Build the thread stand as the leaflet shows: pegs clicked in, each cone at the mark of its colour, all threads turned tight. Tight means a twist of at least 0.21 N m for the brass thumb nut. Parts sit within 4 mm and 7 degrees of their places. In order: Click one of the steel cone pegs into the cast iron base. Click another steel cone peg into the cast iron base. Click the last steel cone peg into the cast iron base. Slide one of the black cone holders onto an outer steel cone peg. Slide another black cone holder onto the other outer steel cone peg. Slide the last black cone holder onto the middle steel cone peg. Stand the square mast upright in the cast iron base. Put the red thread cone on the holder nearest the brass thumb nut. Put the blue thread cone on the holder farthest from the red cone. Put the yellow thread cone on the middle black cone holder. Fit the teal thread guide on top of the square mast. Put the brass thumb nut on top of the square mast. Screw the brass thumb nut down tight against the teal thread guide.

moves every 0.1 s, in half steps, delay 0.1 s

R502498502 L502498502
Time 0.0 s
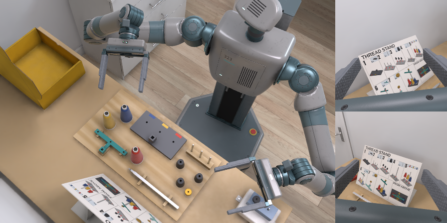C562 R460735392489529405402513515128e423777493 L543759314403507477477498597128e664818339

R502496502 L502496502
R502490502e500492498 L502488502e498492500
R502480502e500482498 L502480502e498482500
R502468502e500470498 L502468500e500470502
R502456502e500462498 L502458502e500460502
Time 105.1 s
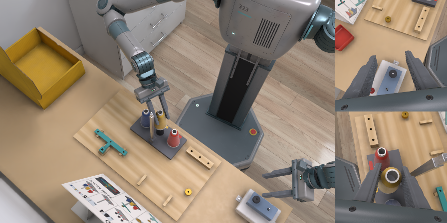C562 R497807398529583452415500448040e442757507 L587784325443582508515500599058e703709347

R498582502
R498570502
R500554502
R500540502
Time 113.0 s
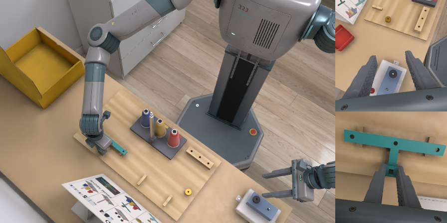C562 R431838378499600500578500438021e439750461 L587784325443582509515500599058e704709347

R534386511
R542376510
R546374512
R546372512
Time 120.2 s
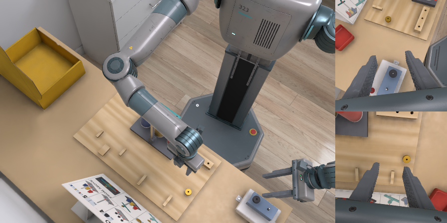C562 R517801345500600501574501433048e460728409 L587784325443582508515500599058e704708347

R530618455
R528616457498502500500
R525610463
R517592475498502500500
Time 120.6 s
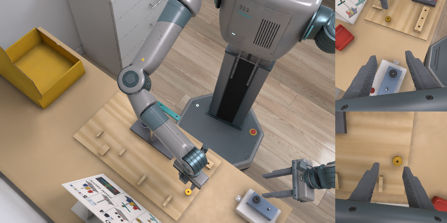C562 R522821336500600502573501432048e472738404 L587784325443582508515500599058e704708347

R510570488
R500542496
hold
hold
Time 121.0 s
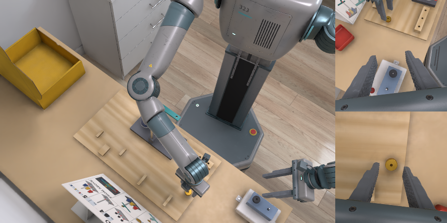C562 R524833333500600501573501431048e479744403 L587784325443582509515500599058e704708347

hold
R500498504
hold
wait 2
R498498504
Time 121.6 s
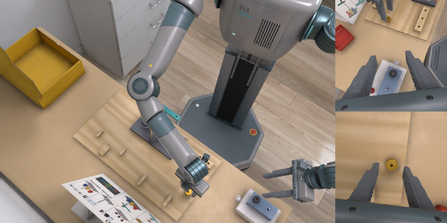C562 R524833334500600501573501431048e479745403 L587784325443582509515500599058e704708347

hold
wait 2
R500510502
R500522502498500500500
R500540502
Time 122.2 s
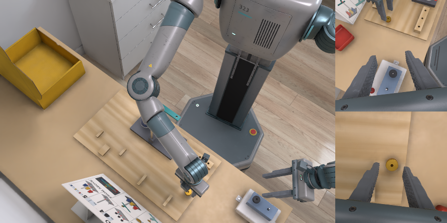C562 R524834334500600501573501431048e479745403 L587784325443582509515500599058e704708347

R500548502498502500500
R500546502
R500536500
R502520502
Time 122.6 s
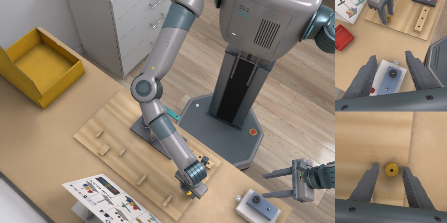C562 R524842333500600500572500431048e482749404 L587784325443582509515500599058e704708347

hold
R500500502
hold
hold
R500498504498500500460
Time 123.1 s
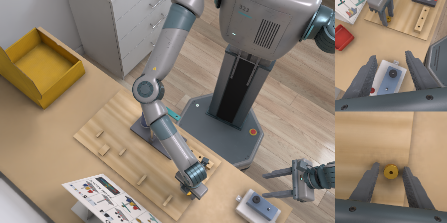C562 R524844333500600500572500431048e484750404 L587784325443582509515500599058e704708347

R500498504498500500460
R498498504500500500460
R498498502500500500490
R498496502500500500490
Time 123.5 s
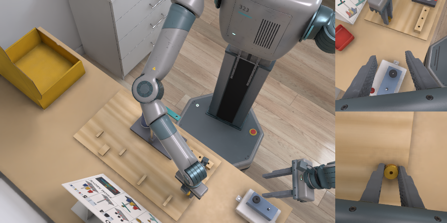C562 R525844333500600500572500431028e483750404 L587784325443582509515500599058e704708347

R498482502500500500490
R498464504500498500500
R493434514500488500500
R487410526500478500500e448462510
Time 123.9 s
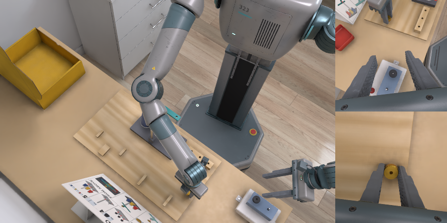C562 R524842333500600500572500431028e482749404 L587785325443582509515500599058e704708347

R477392539500468500500
R472384545502462498500
R470382549502456500500
R470384549502454500500
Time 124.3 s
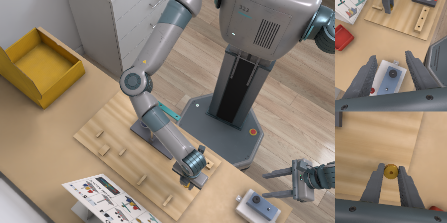C562 R521826338500600499582500443028e471741406 L587784325443582509515500599058e704708347

R472388549502454500500
R472392547502454500500
R472394547502454500500
R470398549500454500500
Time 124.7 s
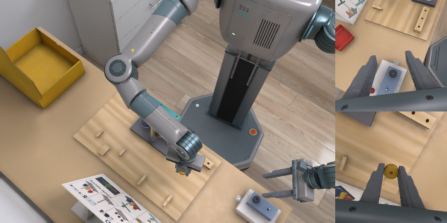C562 R516804347500600499596500471028e457727411 L587784325443582509515500599058e704708347

R468402553500456500500
R466406557500456500500
R462412563502454502500
R458416568502454502500
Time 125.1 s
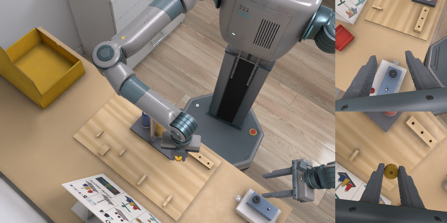C562 R511790354500600498600500493028e450719415 L587784325443582509515500599058e704708347

R453424576502454502500
R449430584502456500500
R443438592502456500500
R438448598500456500500
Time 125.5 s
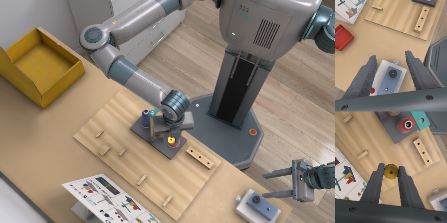C562 R503777366499600499598501521028e441710425 L587784325443582509515500599058e704708347

R436462602500458500500
R440474600500462500500
R451484582502472500500
R464492559502482502500
